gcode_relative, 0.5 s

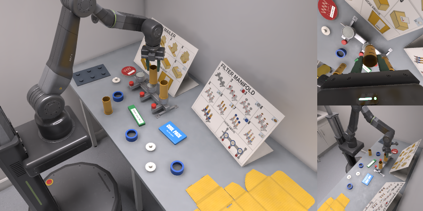R 600 -7 204, 0 0 -100, 71 -71 0, 41. Base. Camera -38 -951 1087, 41 57 -71, 82 -58 0

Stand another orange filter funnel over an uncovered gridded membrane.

G91 G1 X-6.7 Y7.5 Z-4.0 A0.0 B0.0 C0.2 S36.4
